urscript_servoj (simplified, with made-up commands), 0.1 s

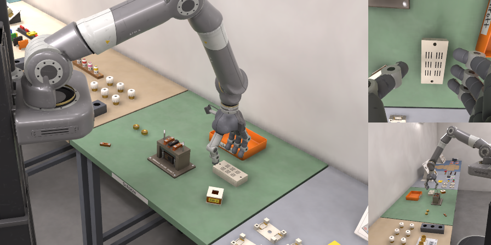R joints 1 59 15 94 -36 34 -6, 622 103 93, 2 0 -100, 88 47 2, 72, tips 0 -49 176, 30 46 178, 0 47 178, -30 46 178. Torso joints 964. Base. Camera 62 -1297 1123, 24 82 -52, 97 -25 4
servoj([0.0221, 1.0368, 0.2658, 1.6474, -0.6316, 0.5851, -0.1027])
rq_move(134)
set_thumb([0.000, -0.049, 0.176])
set_index([0.030, 0.046, 0.178])
set_middle([0.000, 0.047, 0.178])
set_ring([-0.030, 0.046, 0.178])
set_torso([0.964])
set_base([0.000, 0.000, 0.0000])

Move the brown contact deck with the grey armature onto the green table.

servoj([-0.0331, 0.9255, 0.2609, 1.7944, -0.6106, 0.5400, -0.0141])
rq_move(135)
set_thumb([0.000, -0.048, 0.176])
